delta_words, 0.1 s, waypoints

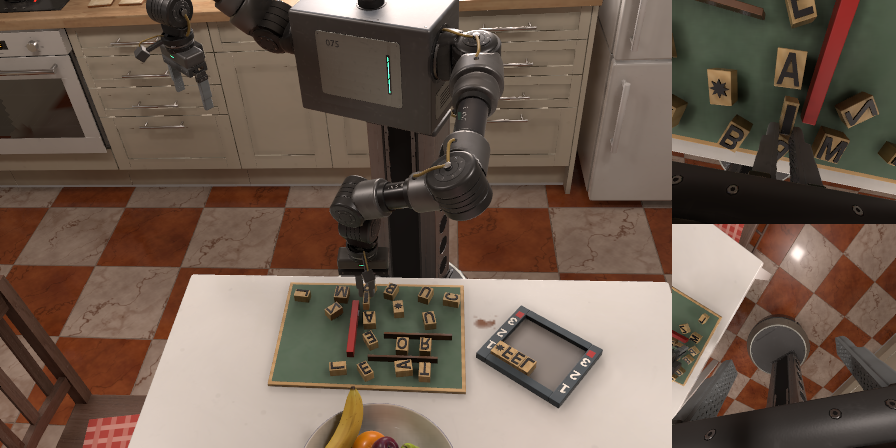R -407 808 1383, 0 100 0, -66 0 75, 110. L -51 1200 1107, 0 100 0, -100 0 10, 13. Camera 1999, -7 66 74, 99 10 0

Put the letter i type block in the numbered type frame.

R right 0 L right 5 up 20 near 5 tipaway 1 close 4
